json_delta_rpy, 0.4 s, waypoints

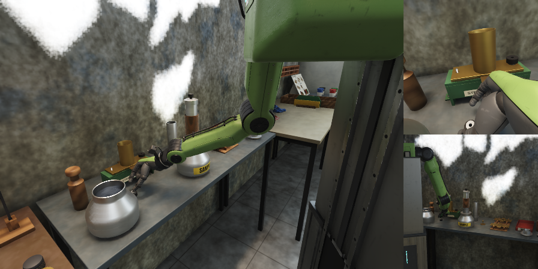R 481 -323 49, 53 39 -75, 59 -81 0, 29, tips 15 16 124, 15 77 125, 6 44 74, -10 40 66. Base. Camera 170 320 480, 8 -94 -34, -100 -7 -2

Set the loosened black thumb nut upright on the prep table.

{"arm": {"position": {"x": -0.3, "y": 0.2, "z": -35.6}, "rotation": {"roll": 0.1, "pitch": 0.5, "yaw": 0.0}, "thumb": {"thumb_x": 0.1, "thumb_y": 0.0, "thumb_z": 0.0}, "middle": {"middle_x": 0.4, "middle_y": -0.1, "middle_z": -0.2}, "ring": {"ring_x": 0.0, "ring_y": 0.0, "ring_z": 0.1}}}
